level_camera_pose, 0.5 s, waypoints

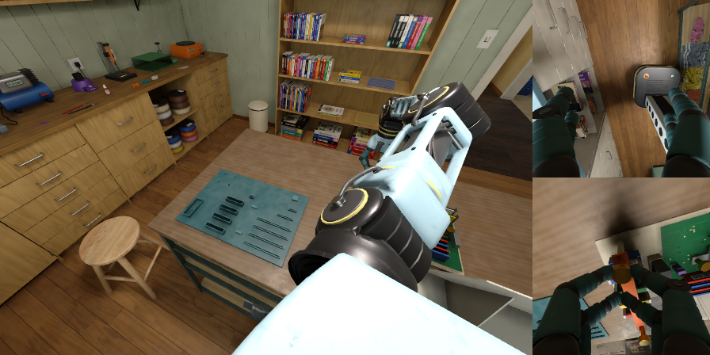R 389 499 566, -6 99 -10, 75 -2 -66, 17, tips 18 -16 130, 19 18 131, -19 5 127, -19 -6 127. L -409 430 -232, 0 100 0, 58 0 82, 112, tips 19 66 131, 19 -66 131, -19 -66 131, -19 66 131. Base. Head -55 44. Camera 660, 0 70 72, 100 0 0
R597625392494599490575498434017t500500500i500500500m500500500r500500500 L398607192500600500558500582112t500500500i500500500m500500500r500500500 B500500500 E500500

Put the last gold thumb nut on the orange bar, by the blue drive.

R596625395489599504454499411002t500512496i500476489m500490494r500510495
